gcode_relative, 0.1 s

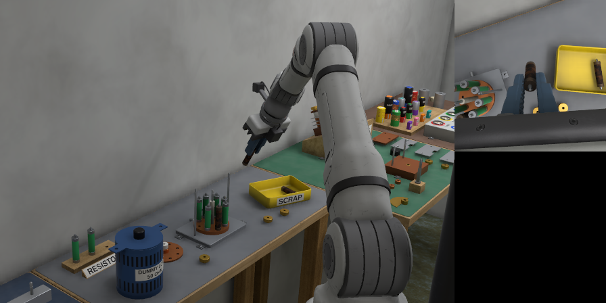R 511 -603 986, 45 -22 -86, -43 -90 0, 14. Camera -109 852 1603, 40 -84 -37, -90 -44 4

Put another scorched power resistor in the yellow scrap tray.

G91 G1 X-7.9 Y-22.1 Z-12.9 A-1.4 B-3.5 C1.2 S7.6
